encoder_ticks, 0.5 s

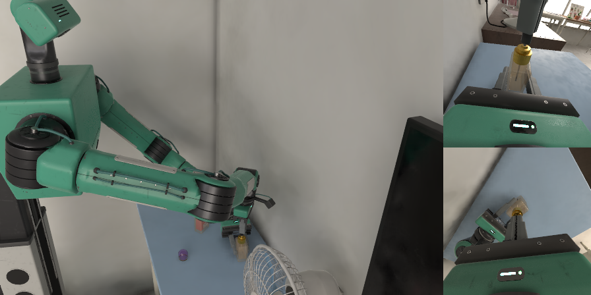R joints 77 12 -109 76 -97 66 93, 606 -9 129, -1 1 -100, -43 -90 0, 2. L joints 37 16 -65 48 138 -53 66, 604 -9 34, 4 -96 -27, -100 -4 0, 36. Torso joints 783. Base. Camera 374 -1012 975, 13 88 -46, 99 -14 1
2926,2186,813,2907,943,2801,3101,2,2470,2235,1310,2597,3617,1444,2800,36,783,0,0,2048

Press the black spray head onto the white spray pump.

2908,2177,809,2883,938,2789,3090,6,2473,2231,1309,2589,3617,1440,2802,26,782,0,0,2048
